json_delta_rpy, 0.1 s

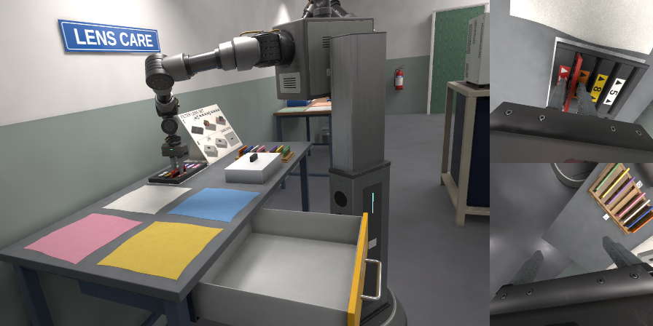R 463 -172 1125, 0 -1 -100, 1 100 -1, 110. L 453 512 887, 0 0 -100, 82 58 0, 22. Base. Camera -895 945 1288, 83 -48 -28, -52 -85 -10

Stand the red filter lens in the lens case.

{}
